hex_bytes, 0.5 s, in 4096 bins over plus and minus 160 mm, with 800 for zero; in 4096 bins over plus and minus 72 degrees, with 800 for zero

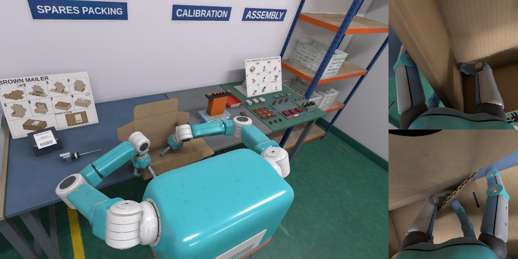R -15 855 888, -29 85 43, 74 49 -46, 0, tips 0 -10 124, 76 0 122, 0 2 120, -76 0 122. L -134 860 699, 4 99 9, 53 -10 84, 19, tips 0 17 121, 80 0 119, 0 -16 120, -82 0 119. Base. Camera 1663, 9 63 78, 99 -14 0

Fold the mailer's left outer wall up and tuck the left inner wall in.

7E982B82F809802802FFF8008008008008008008008008008008008007F77E58168037FA807FFF8007AF7E38008008008008627C1826800810800800800
